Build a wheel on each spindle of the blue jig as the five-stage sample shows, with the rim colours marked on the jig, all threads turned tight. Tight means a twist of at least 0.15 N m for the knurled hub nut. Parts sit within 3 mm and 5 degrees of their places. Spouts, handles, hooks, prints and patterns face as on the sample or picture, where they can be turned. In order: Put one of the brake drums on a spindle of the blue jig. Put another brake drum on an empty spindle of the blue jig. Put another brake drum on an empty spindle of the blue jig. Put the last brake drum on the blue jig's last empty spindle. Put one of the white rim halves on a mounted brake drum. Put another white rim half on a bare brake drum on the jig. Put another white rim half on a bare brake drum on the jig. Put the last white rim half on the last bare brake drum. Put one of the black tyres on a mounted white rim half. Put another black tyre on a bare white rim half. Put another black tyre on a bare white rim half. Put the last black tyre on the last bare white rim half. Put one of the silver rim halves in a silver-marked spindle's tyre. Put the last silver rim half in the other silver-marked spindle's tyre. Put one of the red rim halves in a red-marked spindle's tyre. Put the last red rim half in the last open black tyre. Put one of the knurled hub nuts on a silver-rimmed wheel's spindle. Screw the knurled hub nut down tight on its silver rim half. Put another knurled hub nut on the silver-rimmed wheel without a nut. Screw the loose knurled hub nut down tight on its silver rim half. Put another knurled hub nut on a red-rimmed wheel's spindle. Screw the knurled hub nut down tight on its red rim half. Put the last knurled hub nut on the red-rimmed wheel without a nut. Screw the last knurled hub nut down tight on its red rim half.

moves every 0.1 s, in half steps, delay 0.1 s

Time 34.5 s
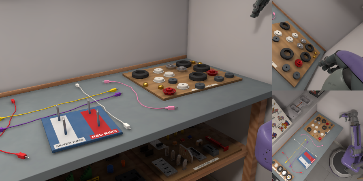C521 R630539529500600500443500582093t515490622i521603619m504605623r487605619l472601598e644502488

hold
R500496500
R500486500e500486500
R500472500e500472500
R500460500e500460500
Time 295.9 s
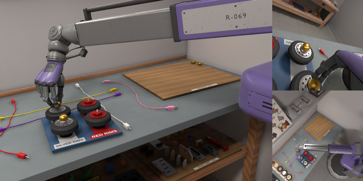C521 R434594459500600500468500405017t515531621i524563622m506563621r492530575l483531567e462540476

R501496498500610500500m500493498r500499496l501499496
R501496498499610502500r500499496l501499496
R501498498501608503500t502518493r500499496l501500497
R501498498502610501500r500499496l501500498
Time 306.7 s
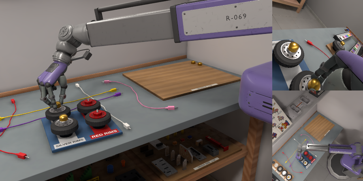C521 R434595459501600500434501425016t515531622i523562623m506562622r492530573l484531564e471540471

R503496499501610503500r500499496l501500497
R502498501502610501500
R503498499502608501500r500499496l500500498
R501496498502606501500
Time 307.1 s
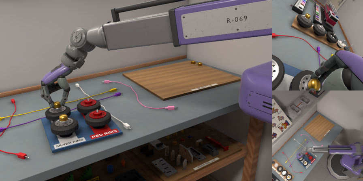C521 R434595459501600499400501494016t515531622i523562622m506562623r492528569l484530559e484540455

R501496498502606501500i499490498r500500496l500501499
R500498500502606501500
R502498501503608499500
R502498501503608499500t503517494i498491498m500492497r500500497l500500499
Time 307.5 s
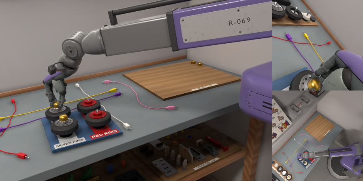C521 R434595459500600499423501564016t515531622i524562623m506562623r492528566l484531557e481540438

R502498501503612499500t502514495i498493498m500493497
R502496501501610498500t502512496i499494499m500494498
R502496501501610498500t502511497i499495499m499495498r500501498l500500501
R503498499501608498500
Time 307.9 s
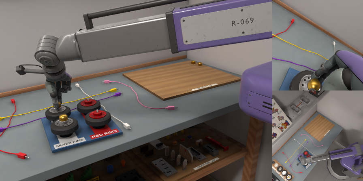C521 R434595459499600499491501600016t514530622i524561623m507562623r492528564l483531556e465540428

R503498499499608497500t502510497i499496499m500496498
R503496499499596497500t501504499i500498500m500499500r500499500l501500500
R501496498500572496500t499500500i501500500m501500500l500500499
R501496498499544497500t500499500i500501500m500501500
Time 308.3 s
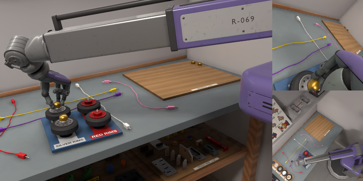C521 R434595459498600500555501584017t515530622i524562623m506562623r492529564l483531556e446540431

hold
Rt500499500i499501500m500501500
Rt500498500i500502500m500502500
Rt500495500i500507500m500505500r500500503l500500503
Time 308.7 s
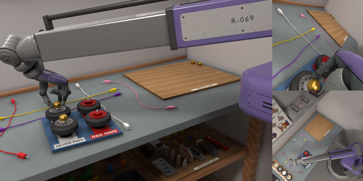C521 R434594459500600500575500566021t514528622i524564623m506564623r492528564l483531555e440540434

Rt501497500i500507500r499502506l500500504
R502498501t501499500i500504500m500503500r499501507l500501507
Rr499502508l500501507
R502498501500482500500r500502508l500501507
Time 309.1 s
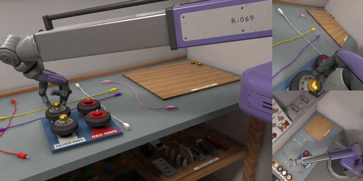C521 R434594459500600500575500566030t515525622i524570623m506569623r492529571l482531561e440540434

R503498499500456500500r500502505
R503498499502428501500r500501503l500501506
R503498499502406501500
R503496499502394501500
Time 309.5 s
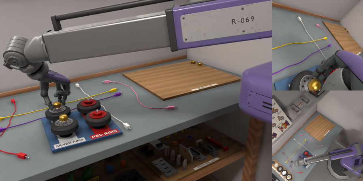C521 R434595459500600500553500585029t515525622i524570623m506569623r492531577l482532567e447540430

R503496499500390500500
R503498499499390502500
R503500499501390503500l500500501
R503498499501390503500
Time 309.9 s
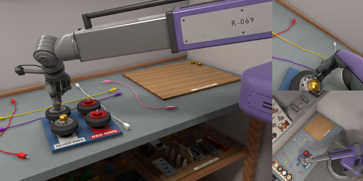C521 R433595459501600499469501595029t515525622i524570623m506569623r491531578l482532570e467540429

R503496499499392502500
R502496501498392503500
R502496501498396503500
R503496502498396503500
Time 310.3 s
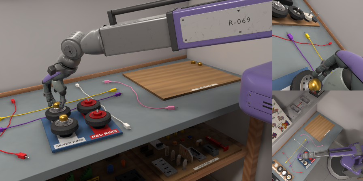C521 R434595459501600500412501547029t515525622i524570623m506569623r491531578l482532570e482539440

R503496502498392503500
R502496501498390503500
R500496500498390503500
R500496500497392501500
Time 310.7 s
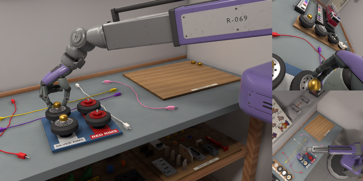C521 R434595459501600501404501472029t515525622i524570623m506569623r491531578l482532570e483540458

R502498501497392501500
R502498501497390501500
R503498499498390499500t500501500i500497500m500499500
R503496499498404499500t500505500i500494500m500495500
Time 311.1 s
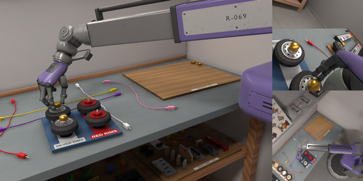C521 R434595459499600501451500413029t515525622i524570623m506569623r491531578l482532570e469540472

R502496501498424499500t500505500i500493500m500494500
R502496501498452499500t500505500m500495500
Rt500502499m500499499
R503496499499512497500t500508497i499495499m500497498r500500498l500500499
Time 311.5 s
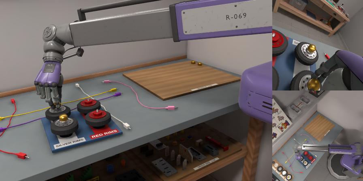C521 R434595459499600500495500400020t515529622i524564623m506564623r491531578l482532570e455540476

R503496499499540497500t501515495i498492498m500493497r500499496l501499497
R503496499500570500500t502519493i498490498m499491497l502499496
R501496498500592500500r500499496l502499496
R501496498499604502500t502518493i499489497m499491497r500499496l502499496
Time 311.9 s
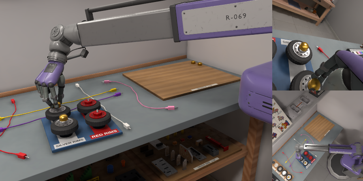C521 R434595459500600500461501408016t515531621i524562623m506563622r492530575l483531566e461540476

R501496498501608503500t503519493m500492497r500499496l501499496
R503496499502608501500m500493497r500499496l501499496
R503498499502608501500i498491498r500499496
R503498499502608501500r500499496l500500498
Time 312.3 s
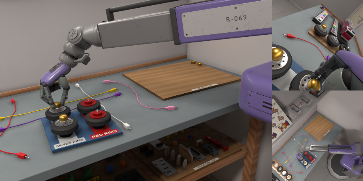C521 R434595459501600500408501462016t515531622i525561623m506562622r492529571l484530561e479540465

R501496498502608501500r500499496l500500498
R500498500502608501500t503517494m500493497r500499496
R501498498502606501500t503515495i498492498m500494498r500500496l500501499
R503498499503604499500t503514495i498493498m500495498l500501499
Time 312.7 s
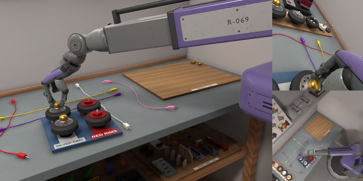C521 R434595459500600499407501537016t514531622i524561623m506562622r492528567l484530558e484540447

R502498501503608499500t503513496i498494498m500495498r500500497l500501499
R502496501503610499500t503512496m500495498r500500497
R502496501503608499500
R502498501502608497500t503513496r500501498
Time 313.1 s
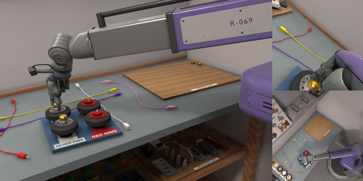C521 R434595459499600499459501591016t514530622i523562623m506562622r492528565l483531557e475540432

R502498501502608497500
R503498499502608497500t503514495i499493498
R503496499500610496500
R503496499499598497500t501507498i499496499m500498499
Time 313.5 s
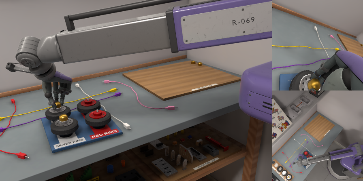C521 R434595459498600500535501594017t515531622i524562623m506562622r492529564l483531556e456540428

R502496501499578497500t500499500i500499500m500499500r500499500
R502496501499550497500t500499500i499500500m500501500r500499500
R503496499499522497500t500499500r500500499
Rt500499500i500501500m500501500r500501500
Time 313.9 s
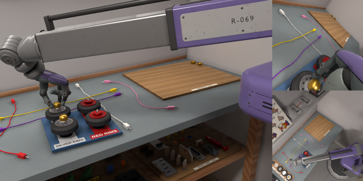C521 R434595459499600500574501567020t514529622i523563623m506564623r492528564l483531557e441540433

Rt500498500i500502500m500501500
Rt500496500i500506500m500504500r500500501l500500502
Rt501497500i500507500m500504500r499501507l500500506
R502498501t501499500i500504500m500504500r499501506l500500505
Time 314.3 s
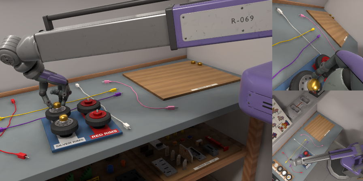C521 R434595459500600500575500566026t514526622i523567623m506567623r493529566l483531558e440540434

Rl500501508
R502498501500486500500r500501503
R503498499500462500500r500501503l500500503
R503498499500434500500r500501503l500501502
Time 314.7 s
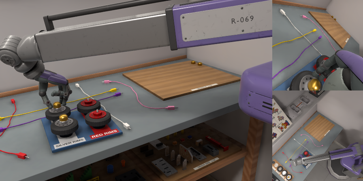C521 R434595460500600500570500571029t515525622i523570623m506569623r492530573l482531565e441540433

R503498499500410500500r499501503l500501502
R503496499502396501500l500501502
R503496499501390503500r500500502l500501502
R503498499501390503500l500500502
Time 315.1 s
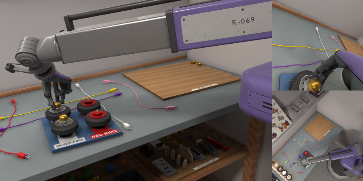C521 R434595459500600500513500599029t515525622i523570623m506570623r491531577l482532567e456540428

R503498499501390503500r500500501l500500502
R503498499499390502500l500500502
R503498499499392502500
R503498499501394503500
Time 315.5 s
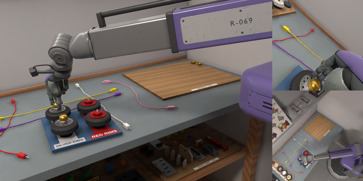C521 R434595459501600499447501584029t515525622i523570623m506570623r491531578l482532569e475540433

R502496501500396504500l500500501
R502496501498396503500
R502496501499392502500
R502496501499390502500
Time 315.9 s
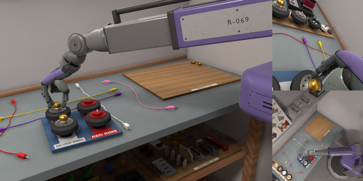C521 R434595459501600501401501515029t515525622i523570623m506570623r491531578l482532570e484540447

R500496500496390502500
R500496500496390502500
R502496501497390501500
R502496501498392499500
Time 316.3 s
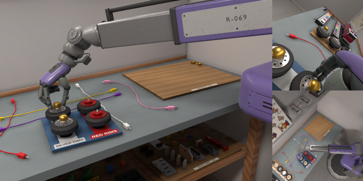C521 R434595459500600501419501441029t515525622i523570623m506570623r491531578l482532570e478540465

R503498499498392499500
R502498501497400498500t500503500i500494499m500497500
R502496501497420498500t500505500i500492499m500496500
R503496499498446499500m500496500
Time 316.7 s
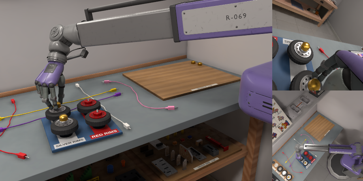C521 R434595459499600501479501402025t515527622i523566623m506568623r491531578l482532570e461540476

R503496499t500504500m500496500
R503496499498506499500t500503499i500501500m500499500
R503496499498536499500t501510496i500497499m500497498r500499497l501500498
R503498499500564500500t502517494i499493498m500494497r500499496l501499496
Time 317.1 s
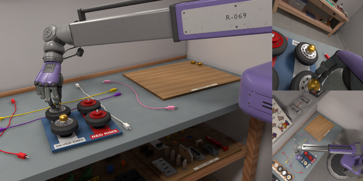C521 R434595459500600500490500401020t515529622i524564623m506564623r491531578l482532570e455541476

R501498498500588500500t502518493i499492498m500493497r500499496l502499496
R501496498500602500500i499492498m500493498r500499496l502499496
R501496498500610500500t503517494r500499496l502500496
R501496498501610503500r500499496l501499496
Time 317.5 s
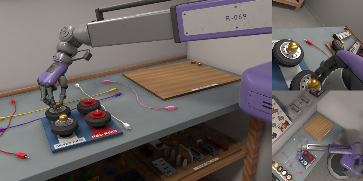C521 R434595459501600500433501426016t515531621i524563622m506563622r491530574l483531564e469540473

R501496498501610503500i498492498r500499496l501499496
R501498498502610501500r500499496l500500497
R501498498502608501500r500499496l500500498
R501496498502608501500r500499496l500500498
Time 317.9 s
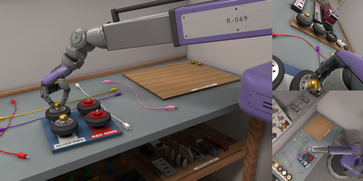C521 R434595459501600500400501495016t515531621i523562622m506562622r492529570l484530559e483540457

R501496498502606501500r500500496l500501498
R501498498502606501500
R500498500502608501500r500500497
R500496500503608499500
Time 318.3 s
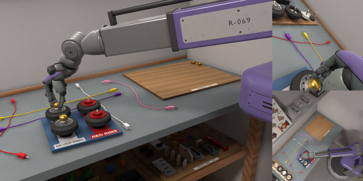C521 R434595459500600499424501565016t514531621i523563622m506563622r492528566l483531557e482540440

R500496500503610499500r500500497
R502498501503612499500
R502496501503610499500
R502496501501610498500
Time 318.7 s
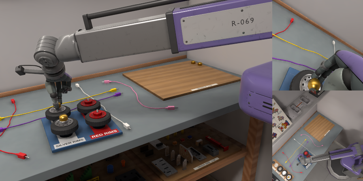C521 R434595459499600499493501600016t515531621i523563622m506563622r492528565l483531556e467540429

R502498501501610498500
R502496501499602497500t502510497i499496499m500496499r500500499
R502496501499582497500t500501500i500499500m500499500r500500499l500500501
R502496501499556497500t500499500i500501500m500501500r499500500l500499500
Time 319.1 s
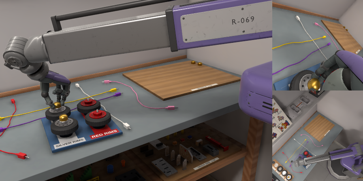C521 R434595459499600500562501579017t515531621i523563622m506563622r492528565l483531556e447540430

R502496501501528498500r499500500l501500500
Rt501500500i500501500m500501500r500500499l501500500
Rt501500500i500502500m500501500r501500500
Rt501498500i500503500m500503500
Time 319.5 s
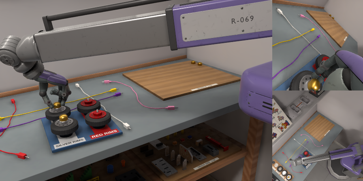C521 R434595459500600501575500566021t514529622i524564622m506564622r492528565l483531556e440541434

Ri500502500
R503498499
R503498499500490500500t500499500i500501500m500502500r499500503l499500506
R503498499500468500500t500499500i500502500r499502506l500499507
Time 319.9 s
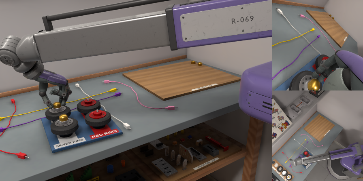C521 R434595459500600500575500567025t515527622i524567622m506567622r492528565l483531556e440541434

R503498499499440502500m500502500r499502507l499501507
R503498499499414502500i500502500l500500504
R503498499500398500500r500501503
R503498499502392501500r500501503l500500505
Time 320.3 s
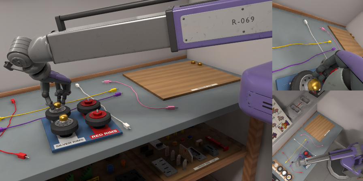C521 R434595459500600499535501594028t515526622i524569622m506569622r491530573l482531564e450540429

R503498499501390503500r500501503
R503498499501390503500r500501503
R503498499499390502500l500501502
R502496501499392502500l500501502
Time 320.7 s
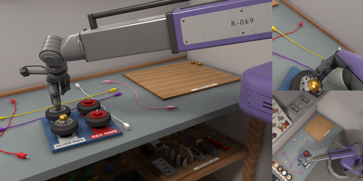C521 R434595459501600500458501591028t515526622i524569622m506570622r491531577l482531568e470540430

R502496501501392503500l500501502
R503496499500394504500
R502496501498396503500
R502496501499394502500
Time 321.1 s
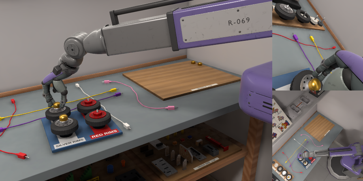C521 R434595459501600500407501537028t515526622i524569622m506570622r491532578l482532570e483540442

R502496501499392502500
R502496501496392502500
R500496500496392502500
R500496500497390501500
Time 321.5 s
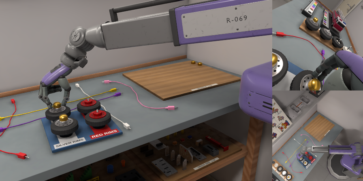C521 R434595459501600501408501462028t515526622i524569622m506570622r491532578l482532570e482540460

R502498501497390501500
R502498501497390501500
R503496499498398499500t500502500m500498500
R503496499499416497500t500504500i500497500m500496500
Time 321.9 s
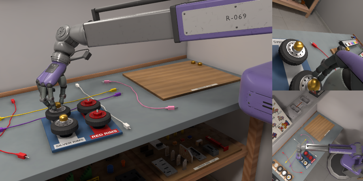C521 R434595459499600501461500408028t515526622i524569622m506569622r491532578l482532570e466540474

R503496499498440496500t500504500i500494500
R502496501497468498500t500501500i500496500m500496500
R502496501498500499500t500499500i500498500m500496500
R503498499500530500500i500498500
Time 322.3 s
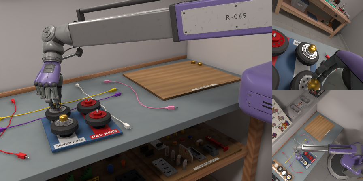C521 R434595459500600500496500400021t515528622i524565623m506565622r491532578l482532570e454541476

R503498499500558500500m500501500
R503498499500584500500t500505499i500501500m500499500
R503496499500600500500t501513496i499498499m500495498r500499496l501500498
R503496499500608500500t502519494i499494499m499491497l502499496
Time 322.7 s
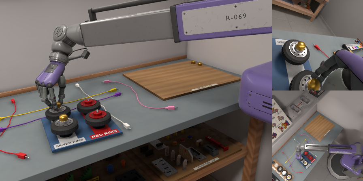C521 R434595459500600500451501413020t515529622i524564623m506564623r491532578l482532570e464541475

R501498498499610502500t503518493i499492498r500499496
R502498497501610503500t502518494i499492498m499491497r500499496l502499496
R502496497502610501500i499492498r500499496l501499496
R501496498502610501500r500499496l501499496
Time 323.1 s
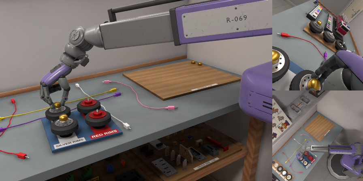C521 R434595459501600500404501473016t514531621i523563622m506562622r492530573l483531564e480540463

R501498498502608501500m500491496r500499496l501500496
R501498498502606501500t504518493r500499496
R501498498502604501500r500499496l500500498
R500498500502606501500r500499496l500500498
